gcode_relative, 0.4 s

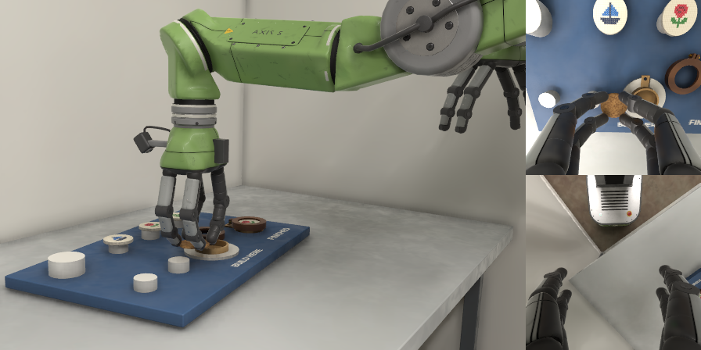R 388 -18 210, 0 0 -100, 0 100 0, 126, tips 18 -74 147, 18 74 147, -18 74 147, -18 -74 147. L 421 458 58, 0 0 -100, 68 -73 0, 13, tips 19 14 146, 18 -15 147, -18 -15 146, -18 17 147. Base. Camera -307 670 272, 91 -39 -17, -39 -92 3

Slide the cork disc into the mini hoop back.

T2 G91 G1 X31.4 Y-32.3 Z-5.5 A0.1 B0.2 C-0.5 S0.0
